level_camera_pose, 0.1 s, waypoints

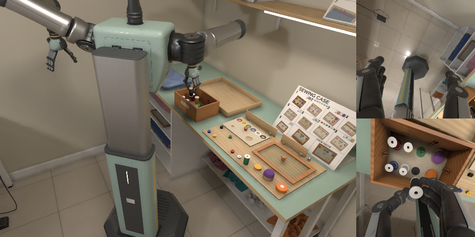R 100 740 1439, 2 100 -2, 78 -3 -62, 23, tips 0 -21 145, 23 17 146, 0 20 147, -23 17 146. L -641 548 1341, 1 100 0, 65 -1 76, 126, tips 0 76 145, 23 -74 147, 0 -74 147, -23 -74 147. Base. Camera 917, 1 56 83, 100 -2 0
R525685610502600498578497438023t500500500i500500500m500500500r500500500 L340637585501600500565499576126t500500500i500500500m500500500r500500500 B500500500

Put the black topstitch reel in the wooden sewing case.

R525685609502600498578497438008t500503499m500494499 L340637585500600501565499576126
